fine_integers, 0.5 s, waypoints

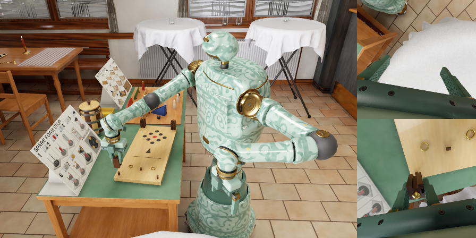R 604 -82 116, 0 0 -100, -81 59 0, 29. L 337 422 199, 0 0 -100, 0 100 0, 110. Base. Camera 780 972 942, -38 -78 -51, -89 45 -2
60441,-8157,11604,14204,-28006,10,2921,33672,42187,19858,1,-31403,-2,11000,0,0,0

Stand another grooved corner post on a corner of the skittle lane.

60599,-7691,9356,14403,-27989,60,0,33662,42175,19872,1,-31409,0,11000,2,4,0
